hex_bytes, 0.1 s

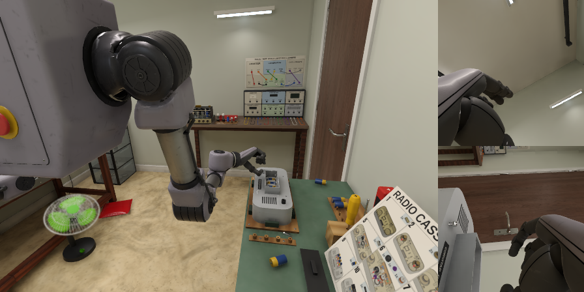R 181 427 848, 83 53 -14, 40 -40 83, 23, tips 15 20 108, 23 73 110, 5 44 74, -11 40 66, -27 38 59. L -543 209 735, 31 16 94, 1 98 -18, 96, tips 15 12 123, 26 -105 124, 5 -106 125, -16 -106 122, -40 -102 103. Base. Camera 590, -1 35 94, 100 4 0

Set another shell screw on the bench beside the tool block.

77B78683F88A853899C33800800800800800800800800800800800800800800800800800800800800800000800800800800800800800800800800800800800800800800800800
